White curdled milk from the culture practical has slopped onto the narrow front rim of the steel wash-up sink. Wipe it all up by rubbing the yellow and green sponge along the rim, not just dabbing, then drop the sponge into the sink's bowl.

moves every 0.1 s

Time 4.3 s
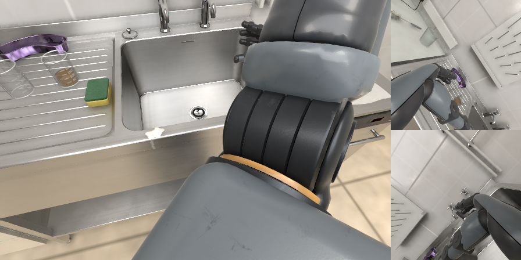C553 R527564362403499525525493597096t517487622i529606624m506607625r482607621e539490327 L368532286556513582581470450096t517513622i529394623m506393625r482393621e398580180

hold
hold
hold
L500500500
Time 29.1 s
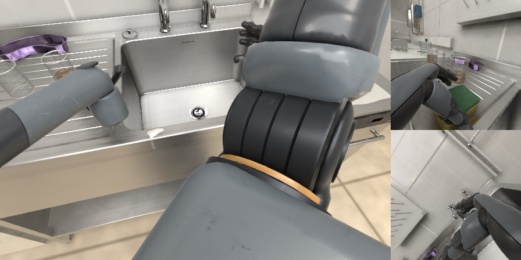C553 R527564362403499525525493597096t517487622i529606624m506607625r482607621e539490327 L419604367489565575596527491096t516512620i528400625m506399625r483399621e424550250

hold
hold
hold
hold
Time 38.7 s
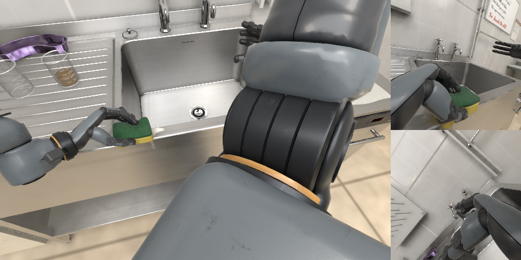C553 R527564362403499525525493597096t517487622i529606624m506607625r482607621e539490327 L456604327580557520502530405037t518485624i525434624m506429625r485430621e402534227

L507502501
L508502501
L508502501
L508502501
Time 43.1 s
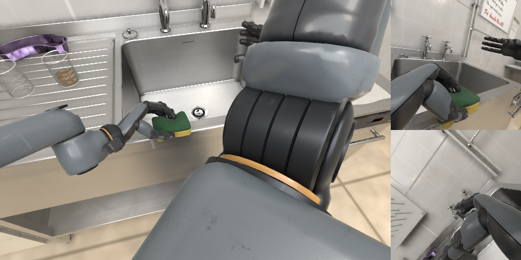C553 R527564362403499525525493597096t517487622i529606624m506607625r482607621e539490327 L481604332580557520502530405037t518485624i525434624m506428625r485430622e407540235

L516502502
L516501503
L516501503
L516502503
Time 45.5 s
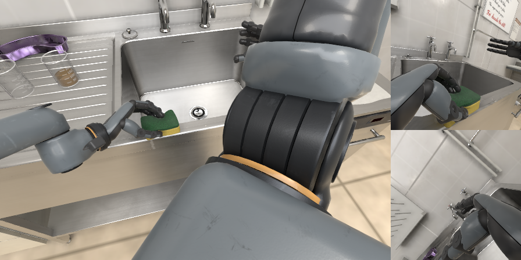C553 R527564362403499525525493597096t517487622i529606624m506607625r482607621e539490327 L471604333580557520502530405037t518485624i525434624m506428625r485430622e407537234

L479502496
L479501496
L479501496
L478501497
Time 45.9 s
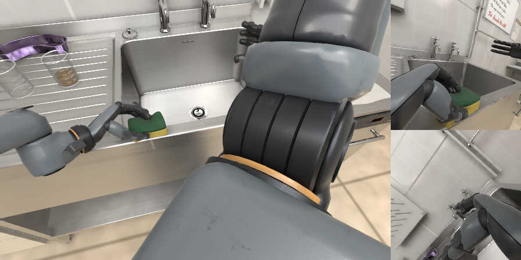C553 R527564362403499525525493597096t517487622i529606624m506607625r482607621e539490327 L462604331580557520502530405037t518485624i525434624m506428625r485430622e405536232

L478501497
L478499498
L478493501
L484483511
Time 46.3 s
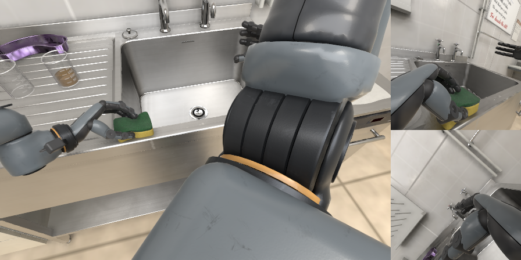C553 R527564362403499525525493597096t517487622i529606624m506607625r482607621e539490327 L455602331580557520502530405037t518485624i525434624m506428625r485430622e404534230

L495477522
L509487533
L520502540
L524512541
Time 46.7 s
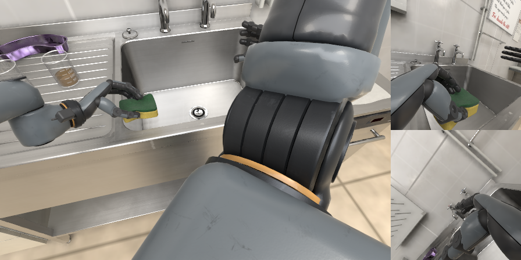C553 R527564362403499525525493597096t517487622i529606624m506607625r482607621e539490327 L458598346580557519501530405037t517485624i525434624m506429625r485430622e412533240

L523515538
R499500500 L517512527
L511507517
L505503508
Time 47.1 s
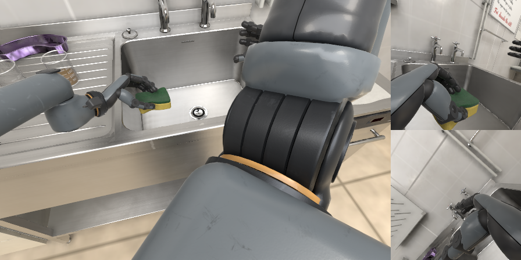C553 R527564362403499525525493597096t517487622i529606624m506607625r482607621e539490327 L465602357580557519501530405037t517485624i525434624m506429625r485430622e423541250

hold
hold
hold
hold
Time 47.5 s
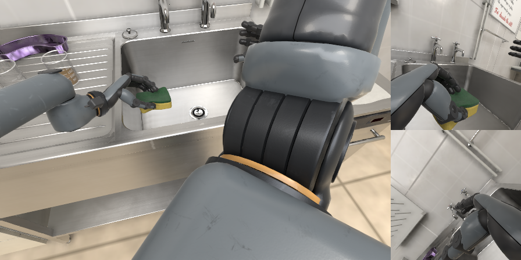C553 R527564362403499525525493597096t517487622i529606624m506607625r482607621e539490327 L465602357580557520502530405037t517485624i525434624m506429625r485430622e424541250

hold
hold
hold
hold
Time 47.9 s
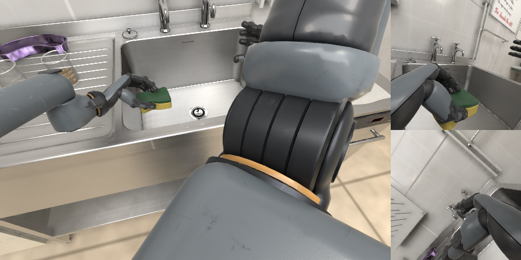C553 R527564362403499525525493597096t517487622i529606624m506607625r482607621e539490327 L465602357580557520502530405037t517485624i525434624m506429625r485430622e424541250

hold
hold
hold
hold
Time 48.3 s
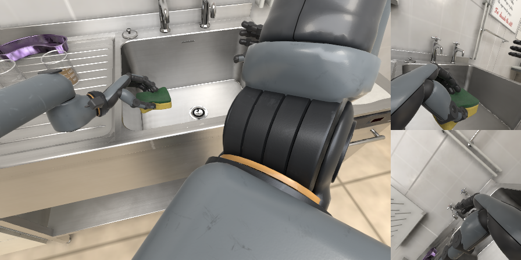C553 R527564362403499525525493597096t517487622i529606624m506607625r482607621e539490327 L465602357580557520502530405037t517485624i525434624m506429625r485430622e424541250

hold
L500500500
hold
hold
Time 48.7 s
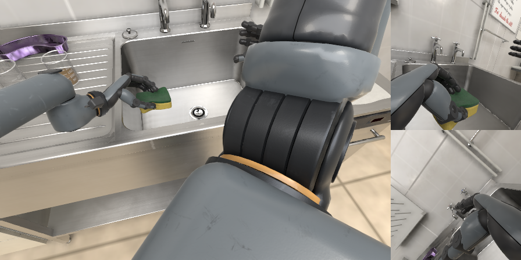C553 R527564362403499525525493597096t517487622i529606624m506607625r482607621e539490327 L465602357580557520502530405037t517485624i525434624m506429625r485430622e424542250

hold
hold
hold
hold
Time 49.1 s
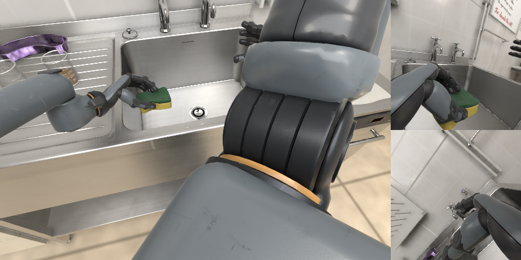C553 R527564362403499525525493597096t517487622i529606624m506607625r482607621e539490327 L465602357580557520502530405037t517485624i525434624m506429625r485430622e424542250

hold
hold
hold
hold
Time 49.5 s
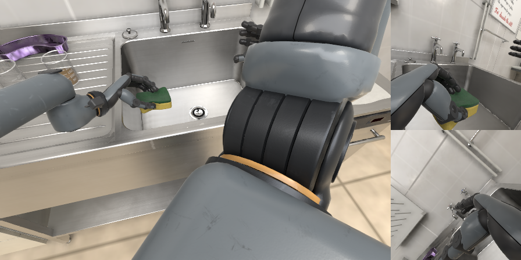C553 R527564362403499525525493597096t517487622i529606624m506607625r482607621e539490327 L465602357580557520502530405037t517485624i525434624m506429625r485430622e424542250

hold
hold
hold
hold
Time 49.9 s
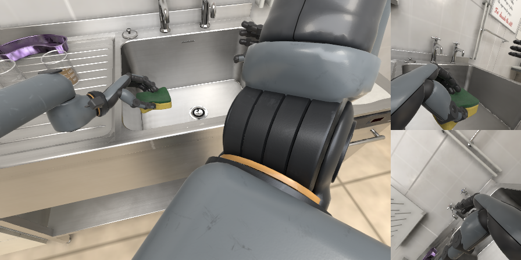C553 R527564362403499525525493597096t517487622i529606624m506607625r482607621e539490327 L465602357580557520502530405037t517485624i525434624m506429625r485430622e424542250

hold
hold
hold
hold
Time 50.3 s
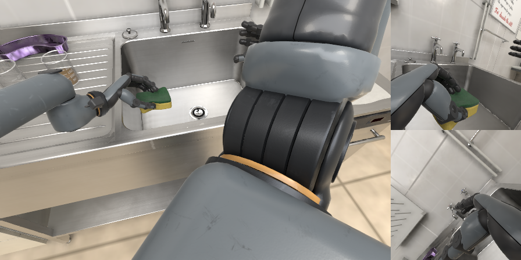C553 R527564362403499525525493597096t517487622i529606624m506607625r482607621e539490327 L465602357580557520502530405037t517485624i525434624m506429625r485430622e424542250

hold
hold
hold
hold
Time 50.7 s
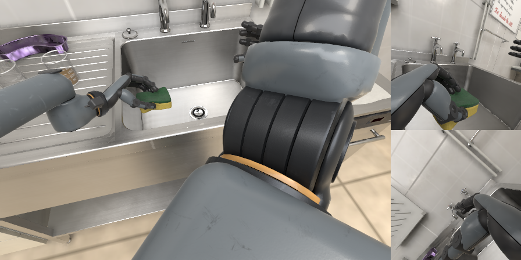C553 R527564362403499525525493597096t517487622i529606624m506607625r482607621e539490327 L465602357580557520502530405037t517485624i525434624m506429625r485430622e424542250

hold
hold
hold
hold
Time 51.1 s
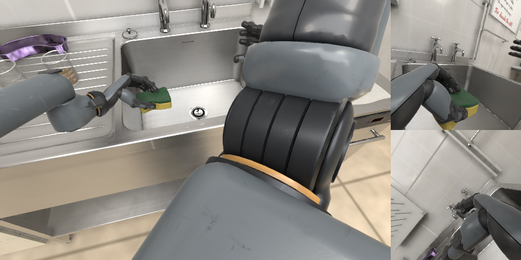C553 R527564362403499525525493597096t517487622i529606624m506607625r482607621e539490327 L465602357580557520502530405037t517485624i525434624m506429625r485430622e424542250

hold
hold
hold
hold
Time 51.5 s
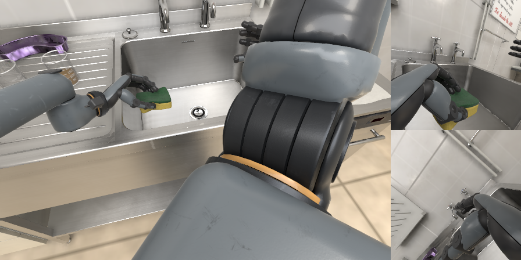C553 R527564362403499525525493597096t517487622i529606624m506607625r482607621e539490327 L465602357580557520502530405037t517485624i525434624m506429625r485430622e424542250

hold
hold
hold
hold
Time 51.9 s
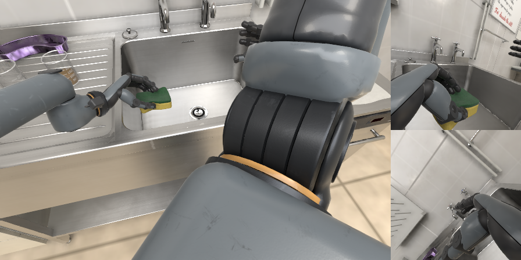C553 R527564362403499525525493597096t517487622i529606624m506607625r482607621e539490327 L465602357580557520502530405037t517485624i525434624m506429625r485430622e424542250

hold
hold
hold
hold
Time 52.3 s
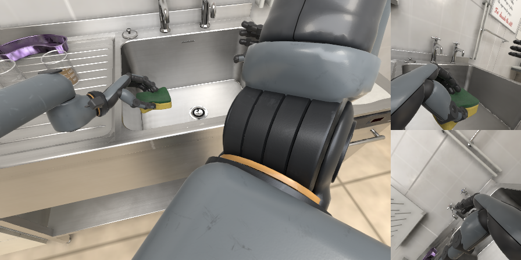C553 R527564362403499525525493597096t517487622i529606624m506607625r482607621e539490327 L465602357580557520502530405037t517485624i525434624m506429625r485430622e424542250

hold
hold
hold
hold
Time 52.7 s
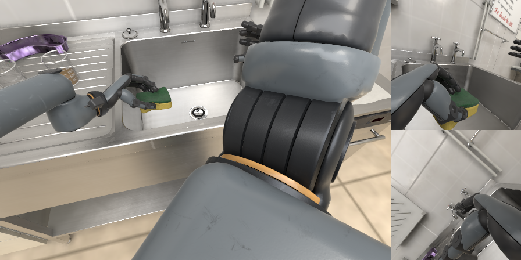C553 R527564362403499525525493597096t517487622i529606624m506607625r482607621e539490327 L465602357580557520502530405037t517485624i525434624m506429625r485430622e424542250

hold
hold
hold
hold
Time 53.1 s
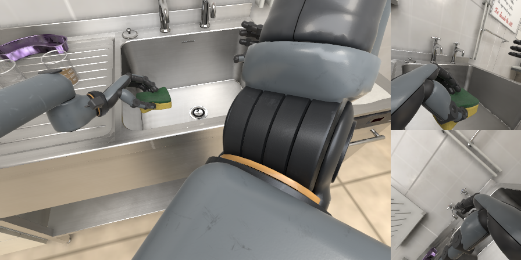C553 R527564362403499525525493597096t517487622i529606624m506607625r482607621e539490327 L465602357580557520502530405037t517485624i525434624m506429625r485430622e424542250

hold
hold
hold
hold
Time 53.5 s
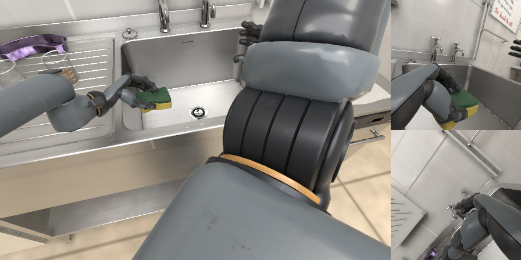C553 R527564362403499525525493597096t517487622i529606624m506607625r482607621e539490327 L465602357580557520502530405037t517485624i525434624m506429625r485430622e424542250

hold
hold
hold
hold
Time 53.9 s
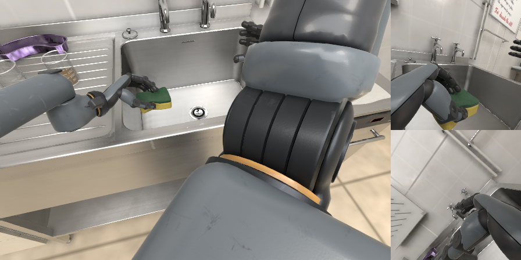C553 R527564362403499525525493597096t517487622i529606624m506607625r482607621e539490327 L465602357580557520502530405037t517485624i525434624m506429625r485430622e424542250

hold
hold
hold
hold
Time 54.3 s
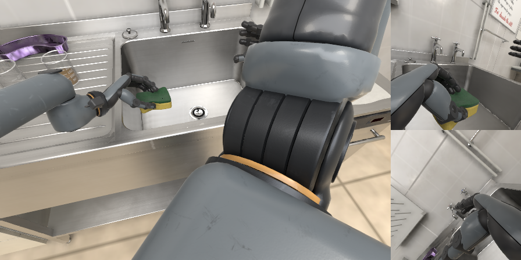C553 R527564362403499525525493597096t517487622i529606624m506607625r482607621e539490327 L465602357580557520502530405037t517485624i525434624m506429625r485430622e424542250

hold
hold
hold
L503498493
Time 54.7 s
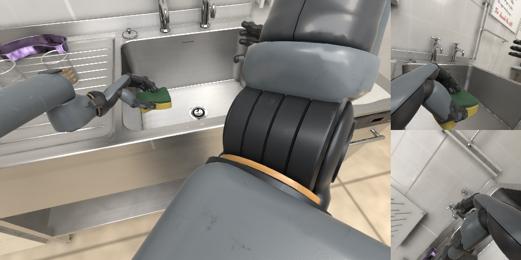C553 R527564362403499525525493597096t517487622i529606624m506607625r482607621e539490327 L465602357580557520502530405037t517485624i525434624m506429625r485430622e424542250

L506495485
L511490473
L516486463
L518485457
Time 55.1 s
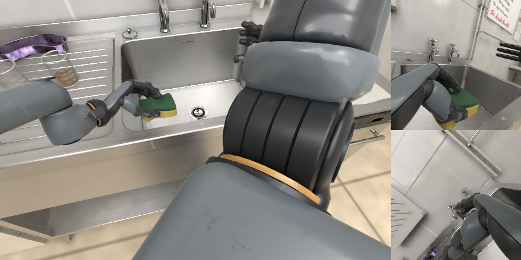C553 R527564362403499525525493597096t517487622i529606624m506607625r482607621e539490327 L469599347580557520502530405037t517485624i525434624m506429625r485430622e415535243

L518489457
L514505467
L509519480500501500500
L508521491
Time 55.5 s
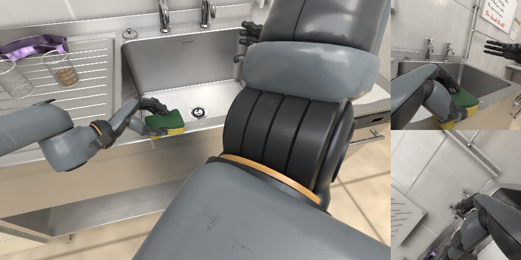C553 R527564362403498525525493597096t517487622i529606624m506607625r482607621e539490327 L476600333579557520502531405037t517485624i525434624m506429625r485430622e407536234

L509515497
L511508500
L514505501
L515504502
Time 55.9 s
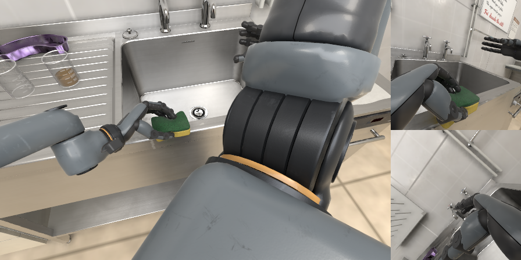C553 R527564362403499525525493597096t517487622i529606624m506607625r482607621e539490327 L481604332580557520502531405037t518485624i525434624m506428625r485430622e407540235

L515503503
L514502504
L515502503
L515502503
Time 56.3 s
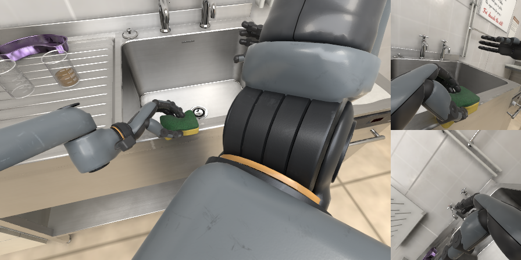C553 R527564362403499525525493597096t517487622i529606624m506607625r482607621e539490327 L486604334580557520502531405037t518485624i525434624m506428625r485430622e409541237

L515502503
L515503503
L514502503
L514502503
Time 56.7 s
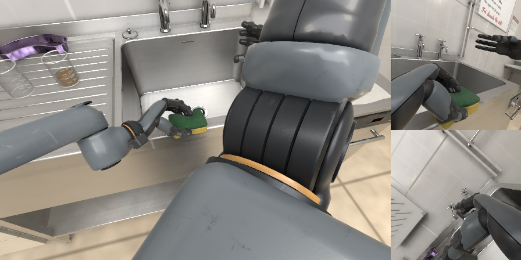C553 R527564362403499525525493597096t517487622i529606624m506607625r482607621e539490327 L491604335580557520502531405037t518485624i525434624m506428625r485430622e411543240

L515503503
L515503503
L515502503
L514502503
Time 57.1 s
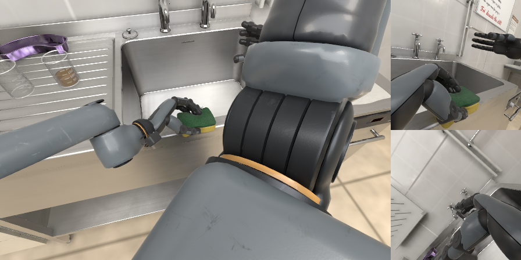C553 R527564362403499525525493597096t517487622i529606624m506607625r482607621e539490327 L497604336580557520502531405037t518485624i525434624m506428625r485430622e413545242

L514502503
L513502503
L509502502
L502502500
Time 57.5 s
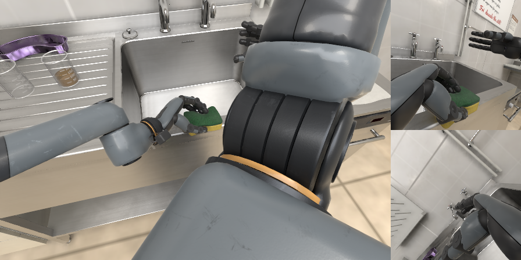C553 R527564362403499525525493597096t517487622i529606624m506607625r482607621e539490327 L502604337579557520502531405037t518485624i525434624m506428625r485430622e415547244

L495503499
L489503498
L485502497
L483502497
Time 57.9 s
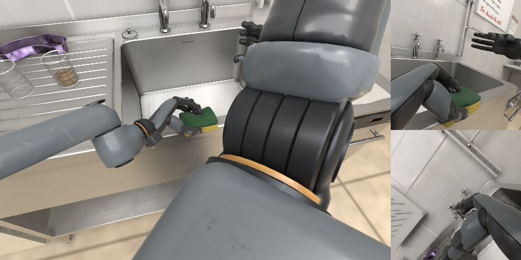C553 R527564362403499525525493597096t517487622i529606624m506607625r482607621e538490327 L498604336580557520502531405037t518485624i525434624m506428625r485430622e413546242

L482503497
R500500500 L482502497
L482502497
L482502497
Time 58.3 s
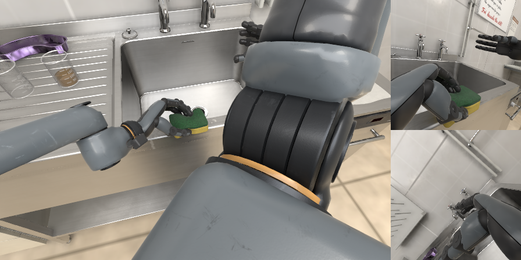C553 R527564362403498525525493597096t517487622i529606624m506607625r482607621e539490327 L490604335580557520502531405037t518485624i525434624m506428625r485430622e411543239

L482502498
L481497501
L480490506
L484482514
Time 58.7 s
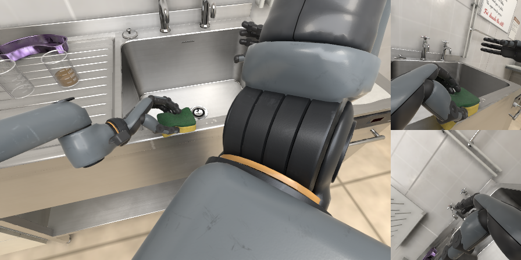C553 R527564362403499525525493597096t517487622i529606624m506607625r482607621e539490327 L482601336580557520502531405037t518485624i525434624m506428625r485430622e410538238

L487479523
L481490530
R500500500 L473504533
L470513532
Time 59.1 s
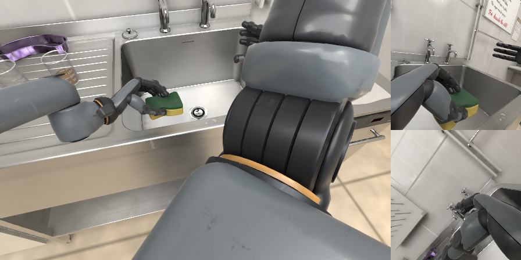C553 R527564362403499525525493597096t517487622i529606624m506607625r482607621e538490327 L472598349580557519501530405037t517485624i525434624m506429625r485430622e417533244

L471514529500499500500
L479511521
L488507513
L495503506
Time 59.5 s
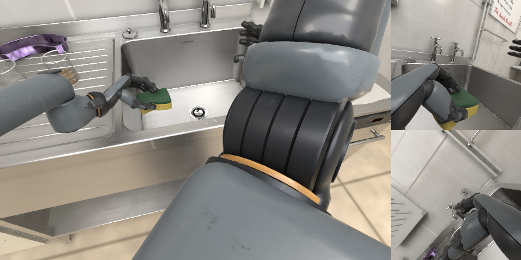C553 R527564362403499525525493597096t517487622i529606624m506607625r482607621e539490327 L465602357580557520502530405037t517485624i525434624m506429625r485430622e424541250

hold
L499500500
hold
hold
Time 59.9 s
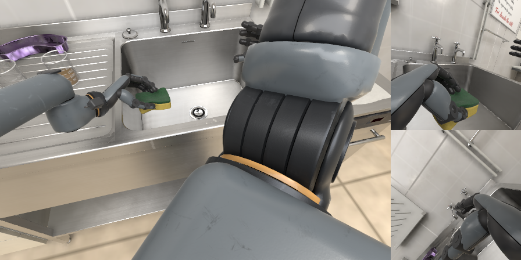C553 R527564362403499525525493597096t517487622i529606624m506607625r482607621e539490327 L464602357579557520502530405037t517485624i525434624m506429625r485430622e424541250

hold
hold
hold
hold
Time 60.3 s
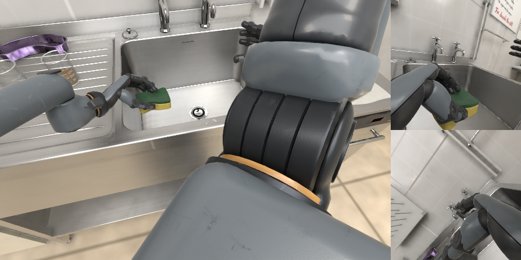C553 R527564362403499525525493597096t517487622i529606624m506607625r482607621e539490327 L464602357579557520502530405037t517485624i525434624m506429625r485430622e424541250

hold
hold
L504497496500499500500
L509493491500497500500
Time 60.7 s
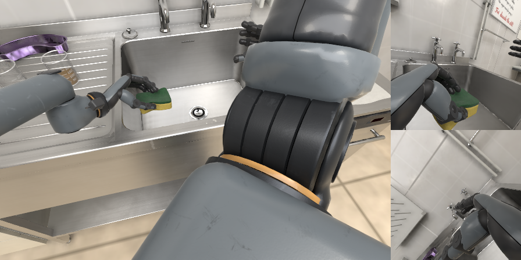C553 R527564362403499525525493597096t517487622i529606624m506607625r482607621e539490327 L466602356579557521503530405037t517485624i525434624m506429625r485430622e423540249

L516487483501494500500
L522483475501492500500
L529484467500489500500
L534490463500488500500
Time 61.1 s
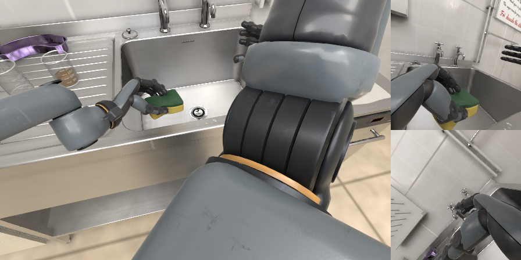C553 R527564362403498525525493597096t517487622i529606624m506607625r482607621e539490327 L474596347576557531515531406037t517485624i525434624m506429625r485430622e411537239

L535496462500488500500e467575460
L531500466500488500500
L524507476501490499500
L519517486500495499500e513556485
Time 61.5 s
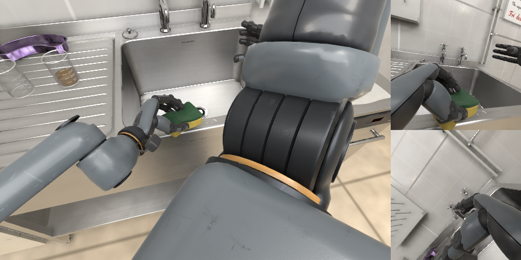C553 R529563365403499525525493597096t517487622i529606624m506607625r482607621e541489330 L491597336569557544532531410037t517485624i525434624m506429625r485430622e406569228

L515520495500498500500e515539493
L512517501e514528497
R500500500 L508510503e511519500
L506505503e508511501
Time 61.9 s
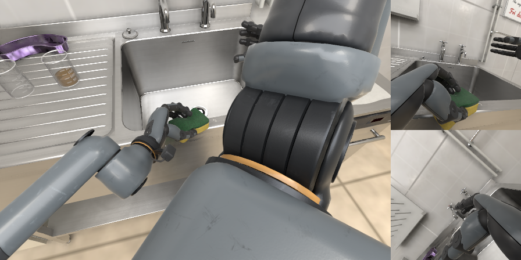C553 R529563365403499525525493597096t517487622i529606624m506607625r482607621e541489330 L495603336569557545533531411037t517485624i525434624m506429625r485430622e412583226

L507504503e507507503
L507503504
L507503505
L506502505
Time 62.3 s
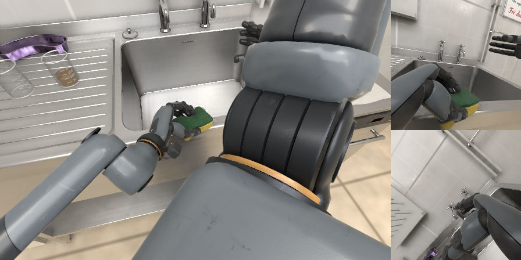C553 R527564362403499525525493597096t517487622i529606624m506607625r482607621e539490327 L496603335568557545533531411037t517485624i525434624m506429625r485430622e412585224

L506502504
L506502504
L506502504
L506502504
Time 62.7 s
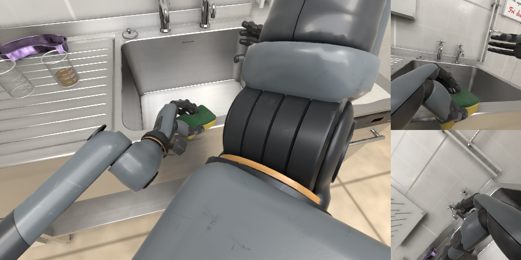C553 R529563365403499525525493597096t517487622i529606624m506607625r482607621e541489330 L500603340569557545533531411037t517485624i525434624m506429625r485430622e416585230

L506502505
L507502505
L507502504
L506502504
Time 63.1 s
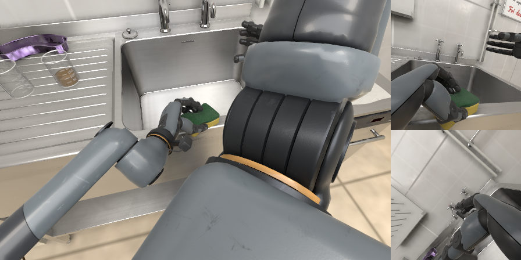C553 R529563365403499525525493597096t517487622i529606624m506607625r482607621e541489330 L503603341569557545533531411037t517485624i525434624m506429625r485430622e418585232

L506502504
L506502504
L506502504
L506502505
